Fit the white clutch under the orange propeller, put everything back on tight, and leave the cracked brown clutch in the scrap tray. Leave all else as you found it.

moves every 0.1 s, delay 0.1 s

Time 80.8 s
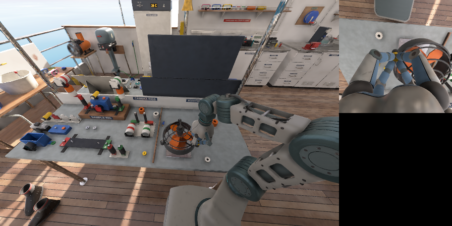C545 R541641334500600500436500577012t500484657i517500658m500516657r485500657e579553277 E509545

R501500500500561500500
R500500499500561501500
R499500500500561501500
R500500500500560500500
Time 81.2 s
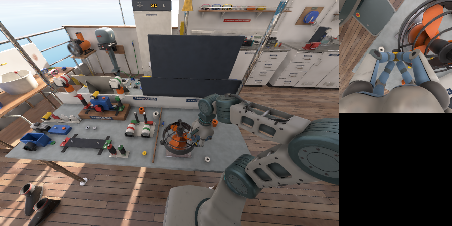C545 R541641334500600500520500598012t500484657i517500658m500516657r485500657e578553276 E509545

R500500500500560500500
R500500500500561500500
R500500500500561500500e500500500
R500501500500561500500
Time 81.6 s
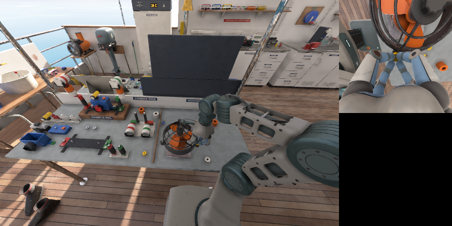C545 R541641334500600500589500546012t500484657i517500658m500516657r485500657e577554275 E509545

R501500500500561500500
R500501500500557500500
R500505500500536500500
R500509500500509500500
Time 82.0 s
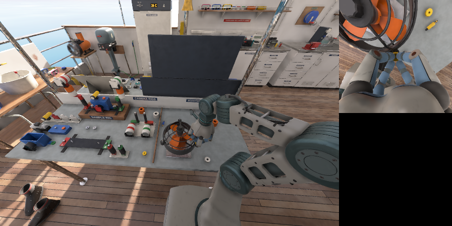C545 R541641334500600500593500462012t500484657i517500658m500516657r485500657e577554275 E509545

R500507500500477500500
R499504500500453500500
R500504500500441500500t500499501r499500501
R499504500500437500500
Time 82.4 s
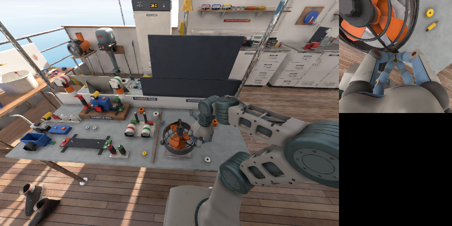C545 R541642334500600500598500482012t500485657i516500657m500516657r485500657e576554276 E509545

R499504500500437500500m500501501
R499504500499437500500
R499504500499437500500
R499504500500438500500
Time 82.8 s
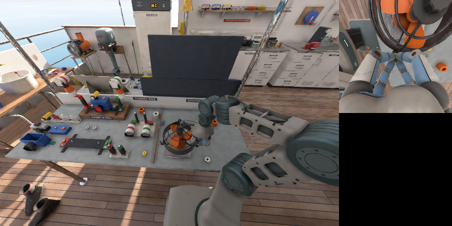C545 R541642334500600500575500566012t500485657i516500657m500516657r485500657e577554277 E509545

R499504500500438500500
R499504500500437500500m500501501
R499504500499437500500r499500500
R499504500499437500500
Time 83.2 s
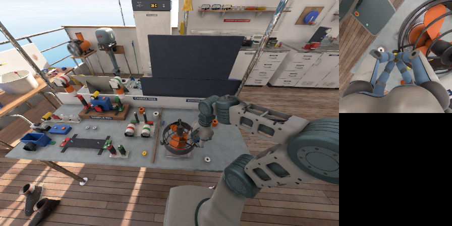C545 R541642334500600500496500600012t500484657i516500657m500516657r484500657e578553277 E509545

R498505500500438500500t500498501
R498504499500438500500r499500501
R499504499500437500500m500502502
R499504500500437500500r499500501
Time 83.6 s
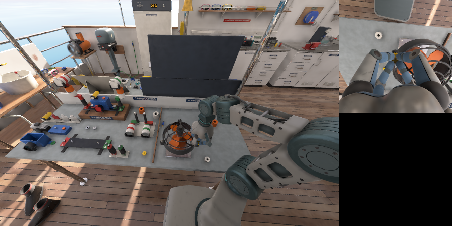C545 R541642334500600500420500560012t500484657i516500657m500515657r484500657e578553277 E509545

R499505499500437500500
R499505499500438499500
R500505500500438499500
R500505500499438500500m500504502
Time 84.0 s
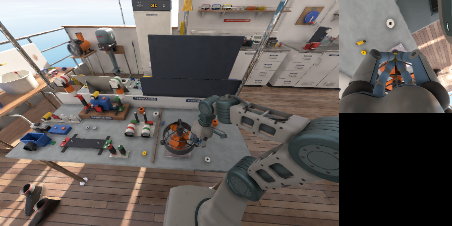C545 R541642334500600501403500475012t500483658i516500657m500514657r484500658e579553277 E509545

R500505500499437500500
R500505500500437500500t500500501
R499505500500438500500
R499504500500442500500t500500501m500505501
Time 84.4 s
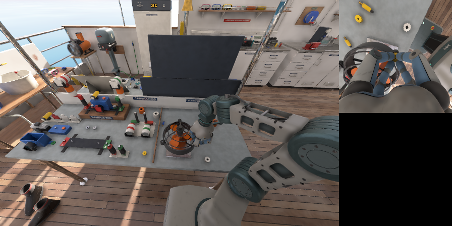C545 R541642334500600500459500409012t500484658i516500657m500515657r484500658e579553278 E509545

R499500500500462500500t500499500i500500501
R499495499500488500500t500499500
R499495499500521500500m500501501
R500497500500547500500t500500499m500498499r501500499
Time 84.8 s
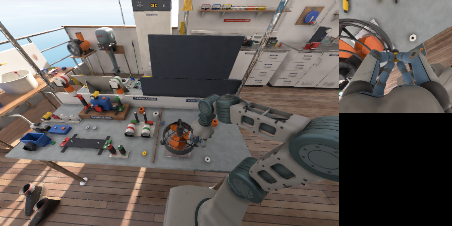C545 R541641334500600500511500401016t500483658i516500658m500519658r483500658e579553277 E509545

R501500500500559500500t500501499i500500499m500497499
R500500500500561500500
R500500500500561500500
R500500500500561500500
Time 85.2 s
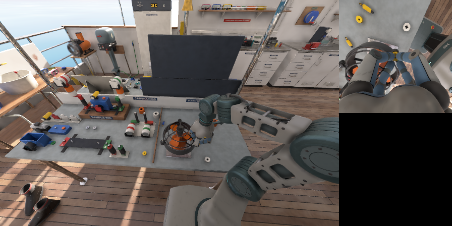C545 R541641334500600500439500421014t500484657i516500658m500517658r484500657e579553277 E509545

R500500500500561500500e501498503
R500500500499561500500
R500500500499561500500
R499500501500561500500
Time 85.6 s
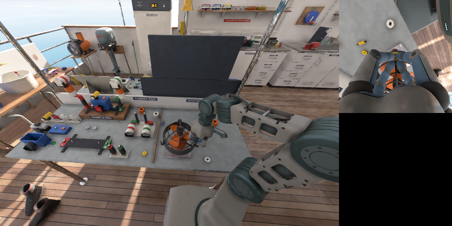C545 R541641334500600500400500498013t500484657i516500657m500516658r484500657e579553277 E509545

R500500500500561500500
R501500499500561500500
R500500500500561500500
R499500501500561500500
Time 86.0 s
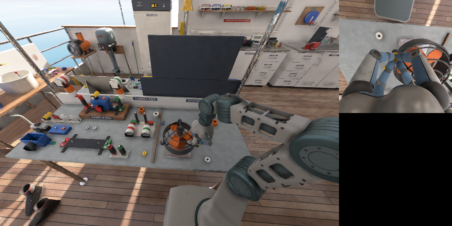C545 R541641334500600500436500577013t500484657i516500657m500516658r484500657e579553277 E509545

R500500500500561500500
R501500500500561500500
R500500500500561500500
R500500500500561500500
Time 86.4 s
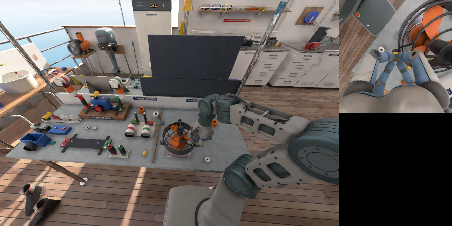C545 R541641334500600500519500598013t500484657i516500657m500516658r484500657e578553277 E509545

R500501500500561500500
R500500500500561500500e501501499
R500500500501561500500
R501500500500560500500
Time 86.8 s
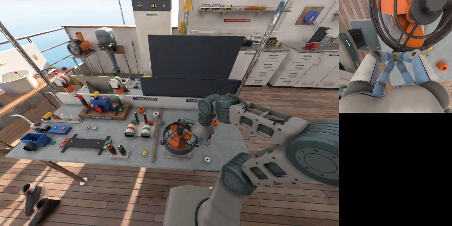C545 R541641334500600499589500546013t500484657i516500657m500516658r484500657e578554276 E509545

R500500500500561500500
R499500500500557500500
R500500499500536500500
R500500500500514500500
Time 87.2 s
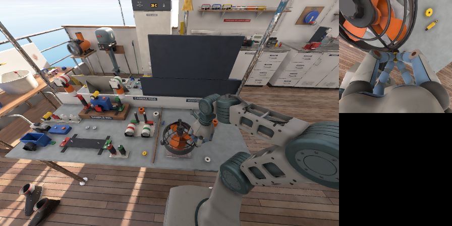C545 R541641334500600500593500462013t500484657i516500657m500516658r484500657e577554275 E509545

hold
R500500500
R500501500
R500505500
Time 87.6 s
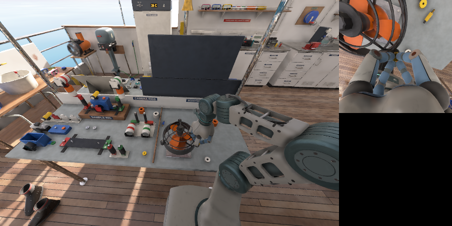C545 R541641334500600500587500451013t500484657i516500657m500516658r484500657e576554275 E509545

R500509500500495500500
R500507500500475500500
R500505499500452500500
R500505500500441500500
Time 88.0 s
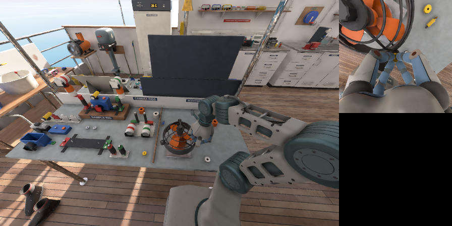C545 R541642334500600500596500473013t500484657i516500657m500516657r485500657e576554276 E509545

R499505500500438500500i500500501r499500501
R499505500499438500500
R499505500499438500500t500500501
R499505500499438500500i501500501
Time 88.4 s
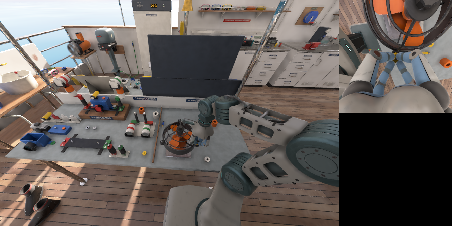C545 R541642334500600500582500557013t500484657i515500657m500516657r484500657e577554276 E509545

R499505500499437500500
R499505500499437500500t500499500
R499505500500438500500
R499505500500438500500
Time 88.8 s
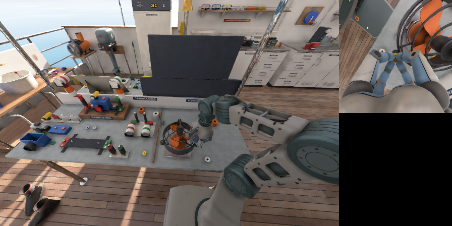C545 R541642334500600500506500600013t500484657i515500657m500516657r484500658e578553277 E509545

R499505500499438500500i503500502m500500501
R499505500499438500500
R499505500499438500500
R499505500500438500500
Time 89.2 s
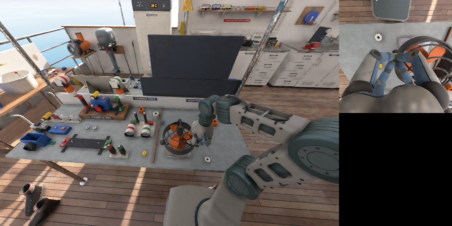C545 R541642334500600500426500568012t500484657i515500657m500515657r484500658e578553277 E509545

R499505500500438500500i504500502
R499505499500438499500
R499505499500438499500
R499505500500438500500i505500502m500502501
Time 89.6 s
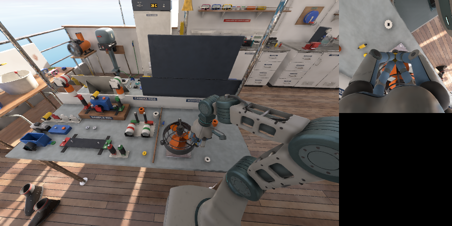C545 R541642334500600500401500485012t500484658i515500657m500514657r484500658e579553277 E509545

R500505500500438500500
R500505500500438500500m500503501
R499505500500438500500
R499505500500438500500i506500503
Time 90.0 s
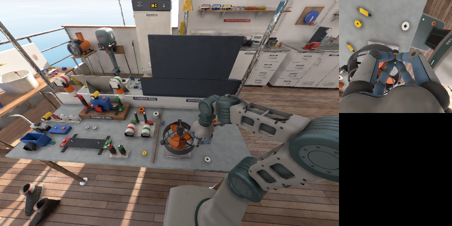C545 R541642334500600500450500414012t500484657i515500657m500514657r484500658e579553278 E509545

R499504500500442500500m500503502
R499500500500463500500
R500495500500489500500t500501500m500503501
R501495500500522500500m500501500
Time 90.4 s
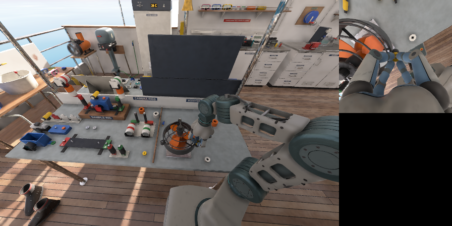C545 R541641334500600500512500401015t500484658i518500659m500517659r484500658e579553277 E509545

R501497500500547500500i499500499m500499499
R500500500500558500500i497500498
R499500500500561500500i496500498
R500500500500561500500
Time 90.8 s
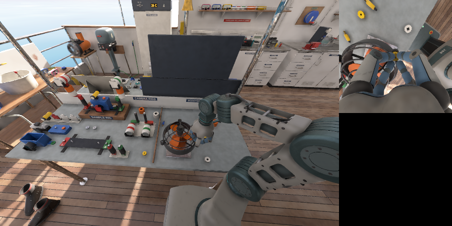C545 R541640334500600500449500414013t500484657i518500658m500517658r484500658e579553277 E509545

R500500500500561500500e501498502
R500500501500561500500
R500500500500561500500
R499500500500561500500
